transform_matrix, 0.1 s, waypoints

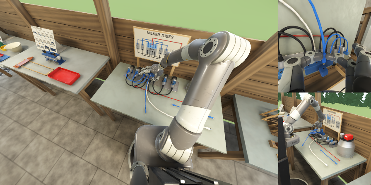R 644 83 195, 16 45 -88, 30 82 48, 5, tips 0 -16 157, 30 95 176, 0 12 159, -30 94 177. Base. Head 2 56. Camera 11 159 863, 56 2 -83, 3 -100 0
matrix: -0.940 0.303 0.157 0.644 0.341 0.823 0.454 0.083 0.008 0.480 -0.877 0.195; gripper: 0.005; thumb: 0.000 -0.016 0.157; index: 0.030 0.095 0.176; middle: 0.000 0.012 0.159; ring: -0.030 0.094 0.177
base: 0.000 0.000 0.000
head: 0.035 0.978

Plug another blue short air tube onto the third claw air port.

matrix: -0.925 0.289 0.248 0.673 0.376 0.798 0.470 0.073 -0.062 0.528 -0.847 0.128; gripper: 0.000; thumb: 0.000 0.000 0.147; index: 0.030 0.096 0.176; middle: 0.000 -0.013 0.141; ring: -0.030 0.095 0.176
base: 0.000 0.000 -0.001
head: 0.037 0.963
